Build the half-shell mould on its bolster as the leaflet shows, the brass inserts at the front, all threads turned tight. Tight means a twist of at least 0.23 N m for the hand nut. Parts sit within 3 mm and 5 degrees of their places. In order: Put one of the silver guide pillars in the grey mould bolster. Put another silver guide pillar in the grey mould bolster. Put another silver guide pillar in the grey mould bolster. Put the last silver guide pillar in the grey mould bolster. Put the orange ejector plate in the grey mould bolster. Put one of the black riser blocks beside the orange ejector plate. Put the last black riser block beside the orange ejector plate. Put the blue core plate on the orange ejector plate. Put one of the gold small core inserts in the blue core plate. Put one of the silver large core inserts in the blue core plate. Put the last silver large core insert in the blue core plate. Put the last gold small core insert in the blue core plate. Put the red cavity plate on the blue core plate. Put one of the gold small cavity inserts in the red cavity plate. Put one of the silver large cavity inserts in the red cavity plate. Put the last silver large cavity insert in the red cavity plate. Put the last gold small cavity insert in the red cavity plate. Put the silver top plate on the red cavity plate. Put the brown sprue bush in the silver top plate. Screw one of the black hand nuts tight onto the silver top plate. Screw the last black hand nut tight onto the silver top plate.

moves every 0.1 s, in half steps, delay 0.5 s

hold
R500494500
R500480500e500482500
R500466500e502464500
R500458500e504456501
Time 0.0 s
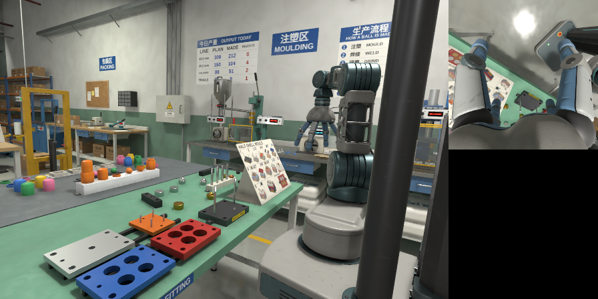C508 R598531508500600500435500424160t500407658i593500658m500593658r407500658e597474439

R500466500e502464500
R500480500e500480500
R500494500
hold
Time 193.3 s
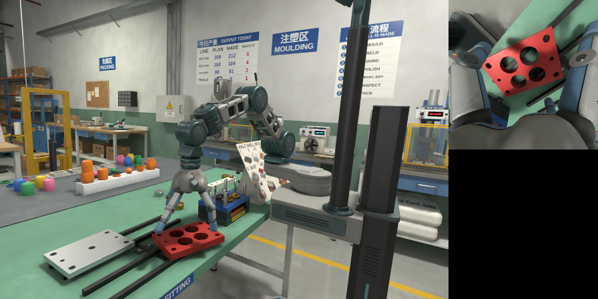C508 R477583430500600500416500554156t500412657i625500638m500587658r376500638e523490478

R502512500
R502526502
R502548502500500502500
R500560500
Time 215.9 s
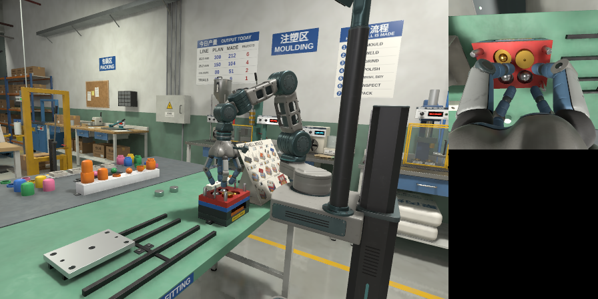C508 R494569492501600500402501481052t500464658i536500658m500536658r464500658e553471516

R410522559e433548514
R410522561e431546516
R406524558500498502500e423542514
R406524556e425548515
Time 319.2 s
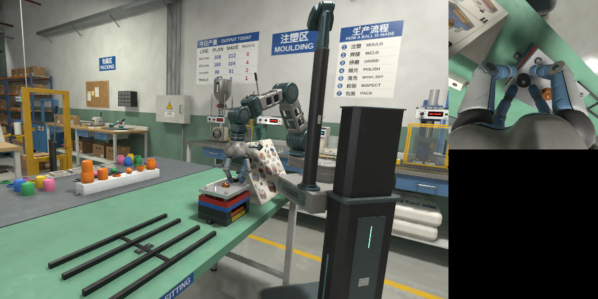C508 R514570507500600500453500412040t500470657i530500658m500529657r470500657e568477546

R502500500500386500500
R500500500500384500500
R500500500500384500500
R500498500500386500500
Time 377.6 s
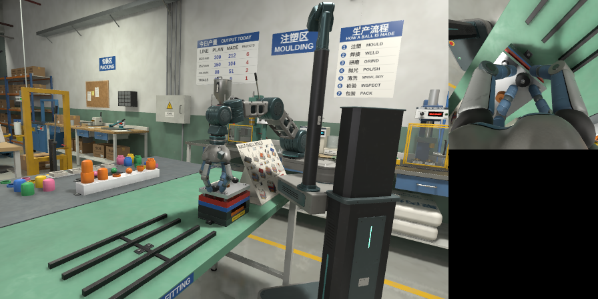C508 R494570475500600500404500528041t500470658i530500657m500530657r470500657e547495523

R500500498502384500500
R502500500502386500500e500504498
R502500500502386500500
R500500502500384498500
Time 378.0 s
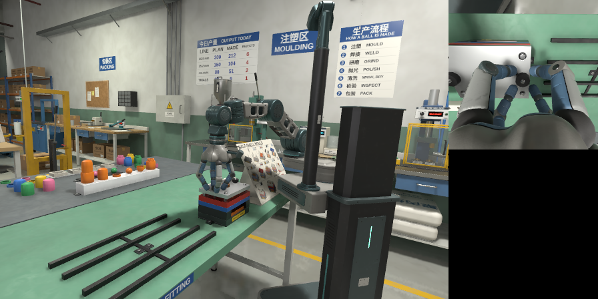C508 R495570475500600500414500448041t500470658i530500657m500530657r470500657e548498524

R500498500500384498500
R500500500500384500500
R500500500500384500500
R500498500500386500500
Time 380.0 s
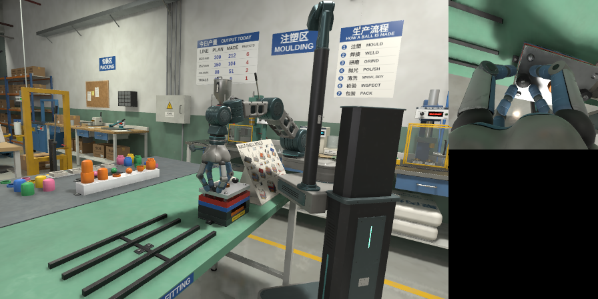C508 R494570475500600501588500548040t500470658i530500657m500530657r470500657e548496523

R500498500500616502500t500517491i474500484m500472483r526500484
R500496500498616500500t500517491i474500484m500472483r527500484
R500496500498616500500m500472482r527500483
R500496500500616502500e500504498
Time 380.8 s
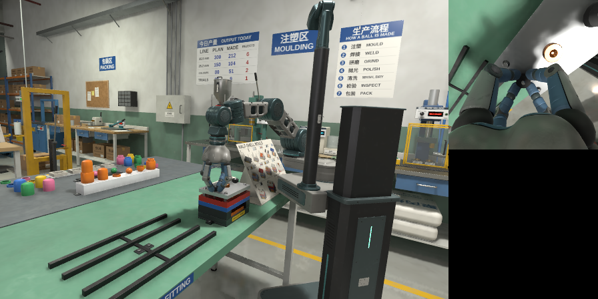C508 R495571475500600500569500428021t500480656i520500656m500521657r479500656e548496524

R498496500500614502500e500506500
R498496500500614502500
R498496500500616502500
R498496500498616500500
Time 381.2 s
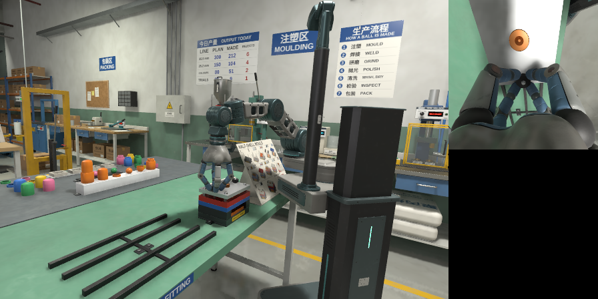C508 R495571475500600501494501400021t500480656i520500656m500521656r480500656e548497523

R498496500498616502500
R498496502500616502500
R498496502500616502500e498506502
R498496502500616500500
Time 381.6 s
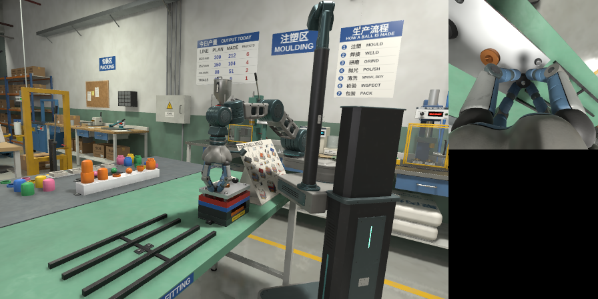C508 R495571475500600501423500436021t500480656i520500656m500521656r480500656e548498523

R498496502498616502500
R498496502500616502500
R498496502500616502500
R498496502500616500500
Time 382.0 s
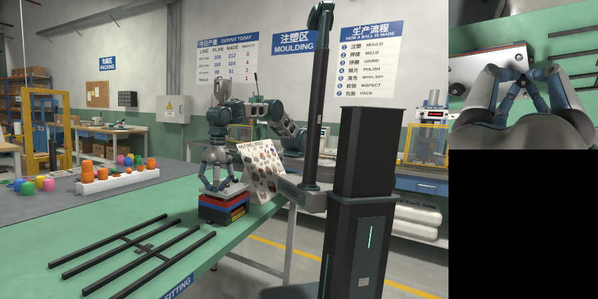C508 R495571475500600501401500514021t500480656i520500656m500521656r479500656e548498523

R500496502498616502500
R500496502500618502500
R500496502500618502500
R500496502500610500500
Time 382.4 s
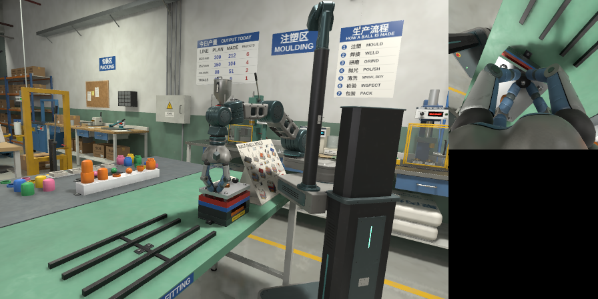C508 R495571475500600501443499582021t500480656i520500656m500521656r479500656e548499523

R500496502500570500500
R500496500500528500500
hold
hold
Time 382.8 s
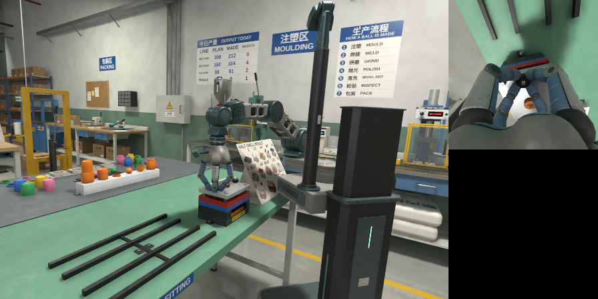C508 R495571475500600501532499595021t500480656i520500656m500521656r479500656e548499523

Re504516503
Re504516503
hold
hold
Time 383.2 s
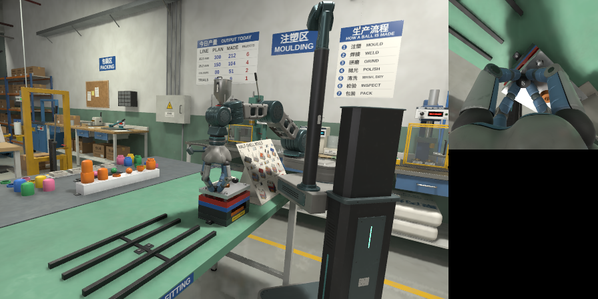C508 R495571475500600501559500581021t500480656i520500656m500521656r479500656e548499523

R500496502500494500500t500508496i486500492m500485492r514500492
R500496502500480500500t500499500i501500500m500499500r500500501
R500496500500446500500t500498500i502500500m500502500r498500500
R500498500500410500500t500496500i504500500m500504500r496500500
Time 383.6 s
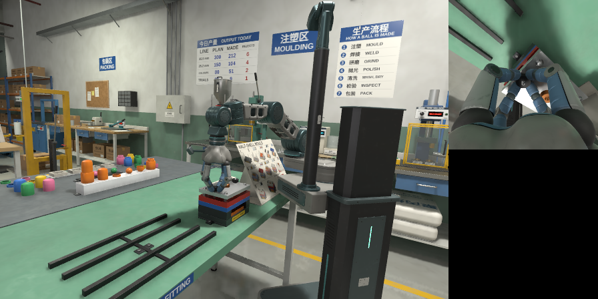C508 R495571475500600500559500581021t500480656i520500656m500521656r479500656e548501523

R500500500502392500500t500494500i506500500m500506499r495500499
R502500500502388500500t500493501i507500501m500506500r494500500
R502500500500388498500t500494501
R502500500500386498500t500497501m500502501r497500501
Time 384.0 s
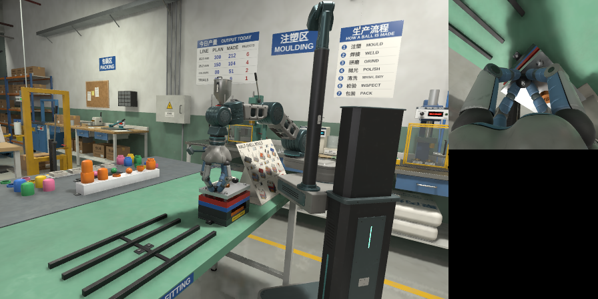C508 R494570475500600500544500590025t500478656i522500656m500523657r477500657e548500524

R500500500500388500500
R500500500500388500500
R500500500502388500500e500508500
R500500500502388500500
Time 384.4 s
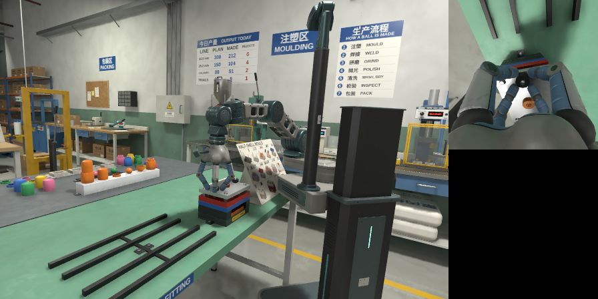C508 R495570475500600500467499595039t500471657i528500657m500529657r471500657e548498523

R502500500500388498500
R502498500500388498500
R500500500500388500500
R500500500500388500500
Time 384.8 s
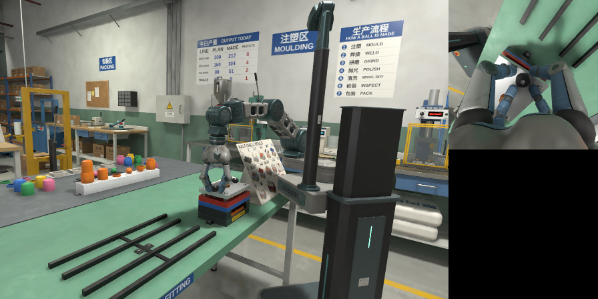C508 R494570475500600500414499551041t500470657i529500657m500530657r470500657e548498523

R500500500502388500500e500504498
R500500500502388500500
R502500500502388500500
R500498500500396500500
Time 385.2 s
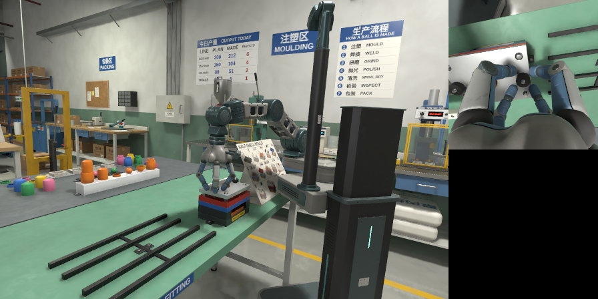C508 R494570475500600500404500473041t500470657i529500657m500530657r469500657e548497524

R500500500500432500500
Re498506500
hold
R500498500500500500500
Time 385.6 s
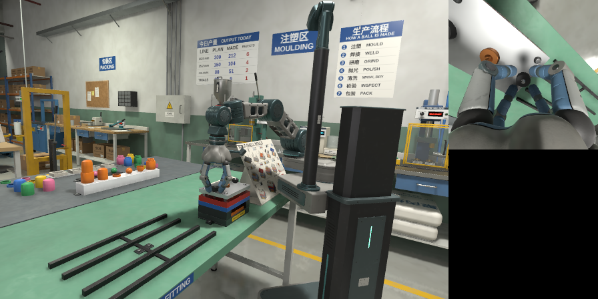C508 R495570475499600501462500408041t500470657i529500657m500530657r469500657e548497523

hold
R500500500
R500500500500506500500t500511500i489500500m500488500r512500500
R500500500500512500500
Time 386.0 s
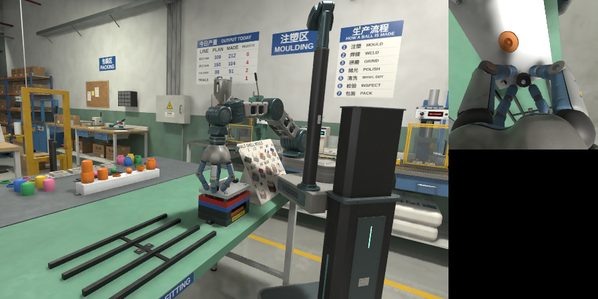C508 R495570475499600500491500400041t500470657i529500657m500530657r469500657e548497523

R500500500500534500500t500508500i492500500m500492500r509500500
R500500500500564500500t500504498i491500496m500491496r508500496
R500502500500586500500t500511493i481500489m500481489r517500490
R500500500500594500500t500515491i475500485m500476485r523500486e500508502
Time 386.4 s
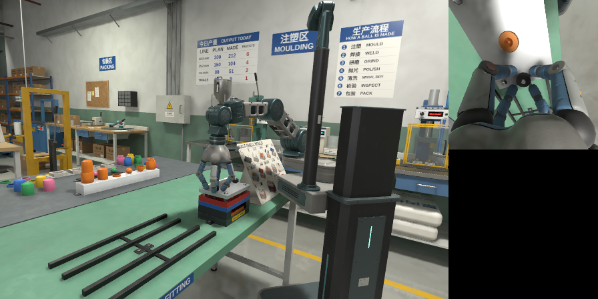C508 R494570475500600500489500401030t500475658i525500657m500525658r474500658e548497523

R500498500500596500500t500517490i474500484m500474484r525500485
R500498502500596502500t500514492i478500487m500479487r521500487
R500498500500596502500t500516491i475500485m500475485r524500485
R500498500498598500500t500518490i472500483m500473483r527500483
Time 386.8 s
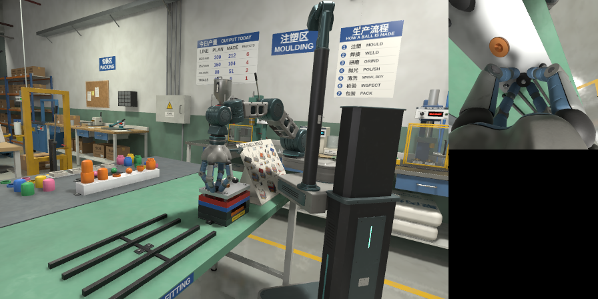C508 R495571475500600501452500412023t500478657i522500657m500521657r479500657e548497523

R500498500498598500500e497508504
R500498500500598500500
R500498500500580502500t500518491
R500498500500544500500
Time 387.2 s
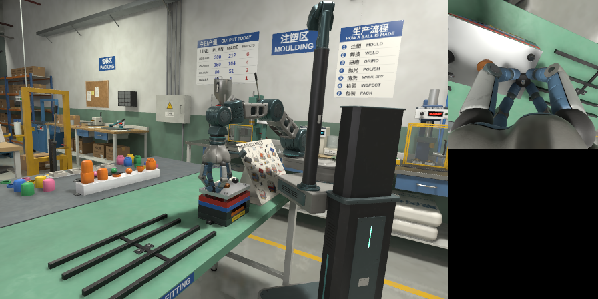C508 R495571475499600501405500469022t500479656i521500656m500520656r479500656e548498523

hold
R500498500500506500500
hold
hold
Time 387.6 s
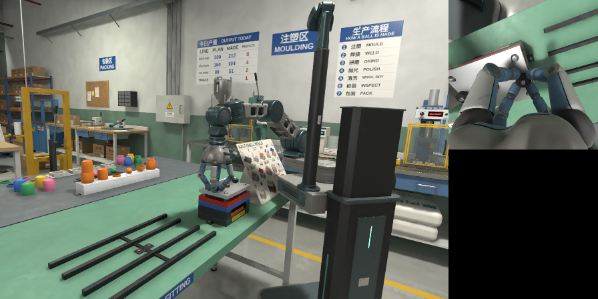C508 R495571475500600501403499525022t500479656i521500656m500520656r479500656e548498523

hold
hold
hold
R500496500
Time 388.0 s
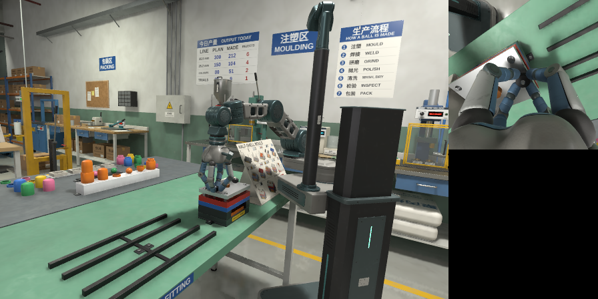C508 R495571475500600501404500526023t500479656i521500656m500520656r479500656e548498523

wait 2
Rt500509496i485499493m500485493r515499493
Rt500501500i499500500m500501500r501500500
Rt500498500i502500500m500502500r498500500
Rt500497500i504500500m500504500r496500500
Rt500496499i504500499m500504499r496500499
hold
Rt500499500i503500500m500504500r497500500
Rt500499501i503500501m500504501r497500501
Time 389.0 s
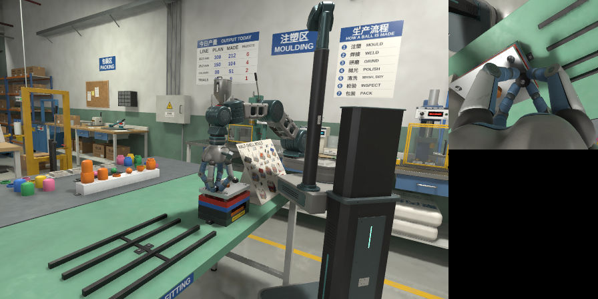C508 R494570475500600501404499528028t500476657i523500657m500523657r477500657e548498523

R500494500t500498501
R500484500i502500501r498500501
R503466505
R508450511500498500500i501500500
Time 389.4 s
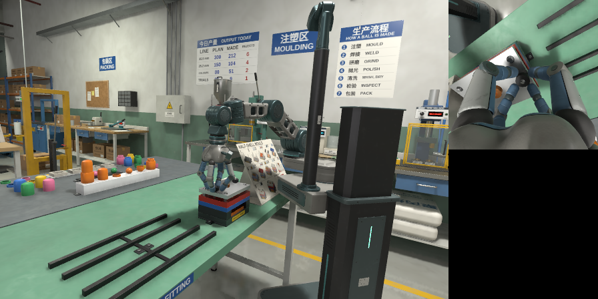C508 R494570475500600501404499529035t500473656i527500657m500527656r473500657e548498523

R519450531500494500500t500499500i501500500m500501500r499500500
R536472556500490500500
R549494578500486500500
R555506587500484500500e567476567
R555510587500484498500e565472565
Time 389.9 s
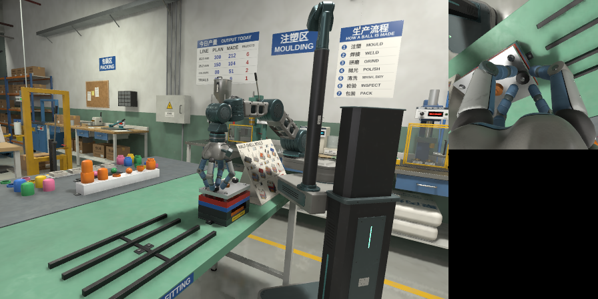C508 R495564476500600501404499528039t500471657i529500658m500529657r471500658e549495524

R554512585500484498500e562470558
R546518572500486498500
R532528552500490498500
R518534529
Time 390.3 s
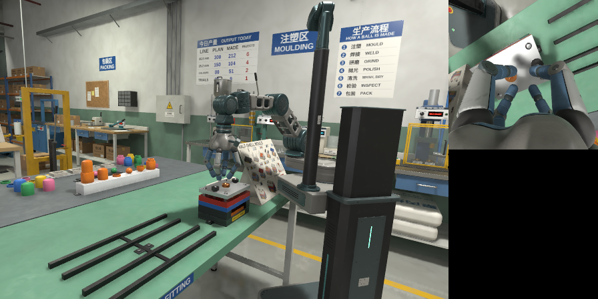C508 R502561488499600500402499521040t500470657i530500658m500530657r470500658e560489536

R506534513502498500500
R501524504
hold
hold
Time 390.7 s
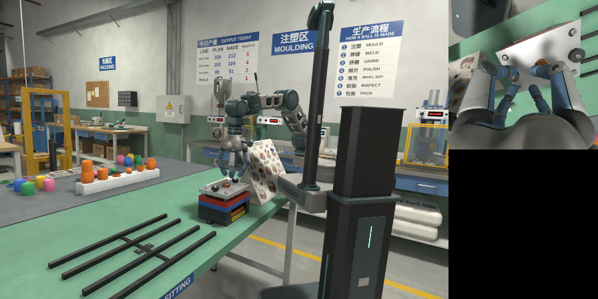C508 R513564504499600500401499511041t500470657i530500658m500530657r470500658e571484546

hold
R500498500500508500500t500511500i488500500m500489500r512500500
R500500500500520500500
R500500500500548500500t500510500i492500500m500489500r508500500
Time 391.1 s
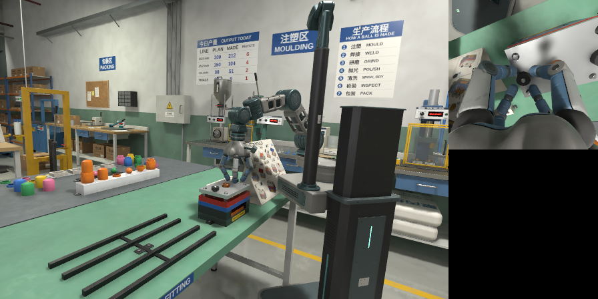C508 R514570507499600501400499509041t500470657i530500658m500530657r470500658e572485546

R500500500498576500500t500504498i491500496m500492497r508500496
R498502500498590500500t500512493i479500488m500481489r520500488
R498500500500592500500t500518489i470500481m500471481r530500481
R500498500500592500500t500518489i471500481e504510499
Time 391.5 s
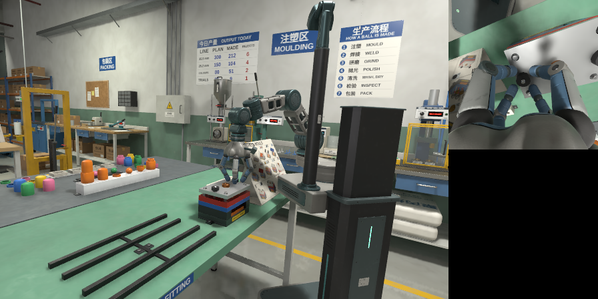C508 R514570507499600501401499515026t500477657i523500658m500523657r478500658e572485546

R500498500500592502500t500518490i471500482m500473483r529500482
R500498500500594502500
R500498500500590502500
R500498500500560500500
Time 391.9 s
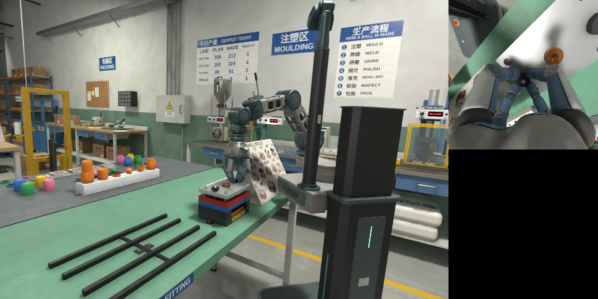C508 R514570507500600501421500561022t500479657i521500657m500520657r479500657e571485546

hold
R500498500500508500500
hold
hold
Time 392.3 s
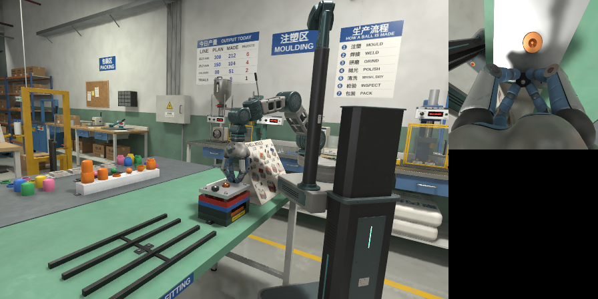C508 R514570507500600501480499598022t500479656i520500657m500520656r479500657e572487545

Rt500509496i485500492m500485492r516500492
Rt500501500i501500500m500501500r500500501
Rt500498500i502500500m500502500r498500500
Rt500496500i504500500m500504500r496500500
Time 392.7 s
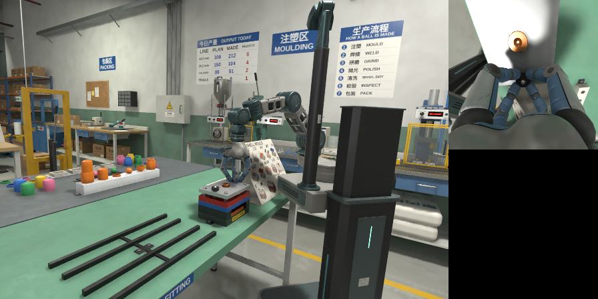C508 R514570507500600501489499599022t500479656i520500657m500521656r479500657e572487545

Rt500489500i511500500m500510500r489500499
Rt500477500i522500500m500522500r476500499
Rt500481501i519500500m500519500r481500500
Rt500489501r488500500
Rr497500500
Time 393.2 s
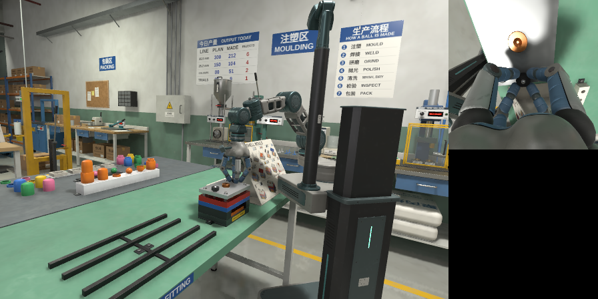C508 R514570507500600501491499600028t500476656i523500657m500524657r476500658e572487545

Rm500501500
R500496500
R500484500
R501464496
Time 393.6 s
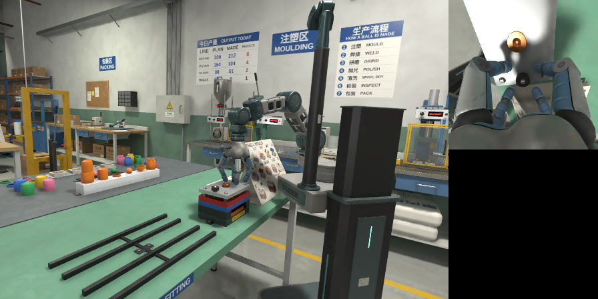C508 R514570507500600501491499600070t500455657i544500657m500544657r456500657e572487546

R500442490
R499424482
R499412469
R498412461
R498418461
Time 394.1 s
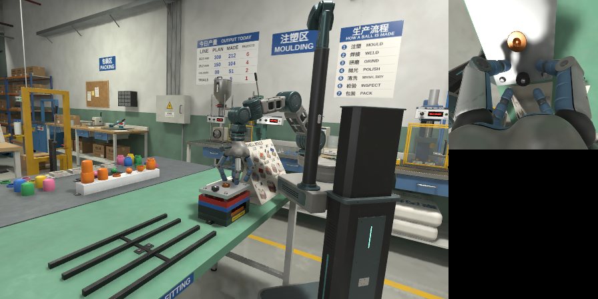C508 R514567506500600501491499600070t500455658i545500657m500544657r456500657e572486546

R499436469
R499458480
R500478490500500500500
R501492496
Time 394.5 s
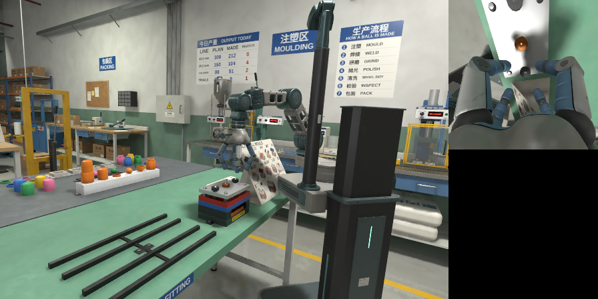C508 R514552502499600501491499600070t500455658i545500657m500544657r456500657e571482544

hold
hold
hold
R500500500
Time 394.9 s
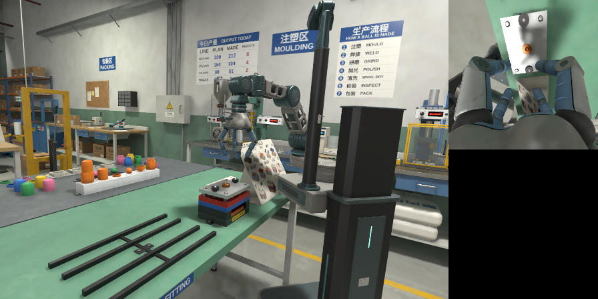C508 R513539496500600501492499600070t500455658i545500657m500544657r456500657e569480541

hold
hold
hold
hold
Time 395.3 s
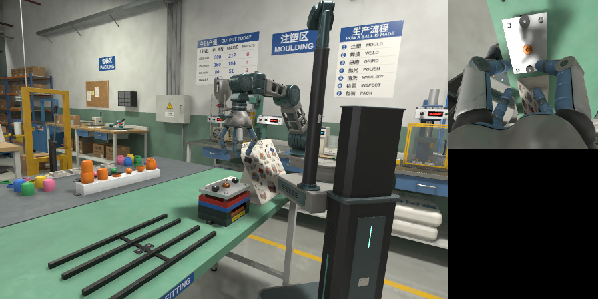C508 R514539496500600501491499600070t500455658i545500657m500544657r456500657e569480541

R500502500
hold
hold
hold
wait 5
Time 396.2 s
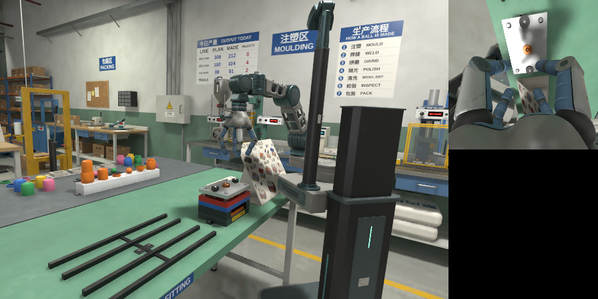C508 R513540496500600501491499600070t500455658i545500657m500544657r456500657e569480541

hold
hold
hold
hold
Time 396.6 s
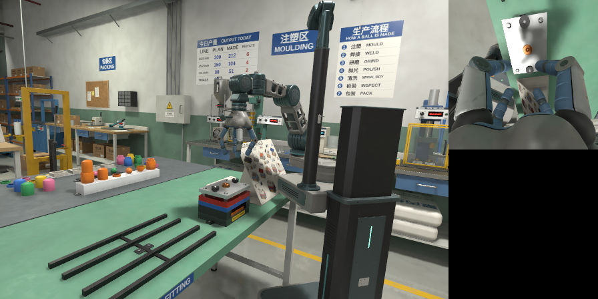C508 R513540496500600501491499600070t500455658i545500657m500544657r456500657e569480541

hold
hold
hold
hold
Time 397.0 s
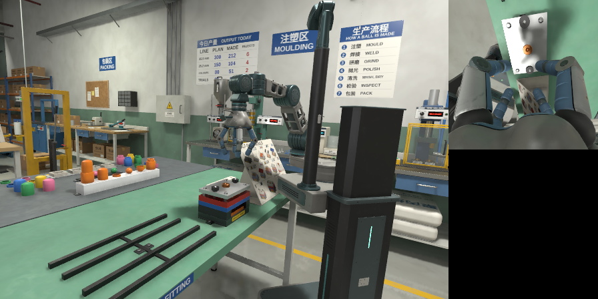C508 R513540496500600501491499600070t500455658i545500657m500544657r456500657e569480541

done
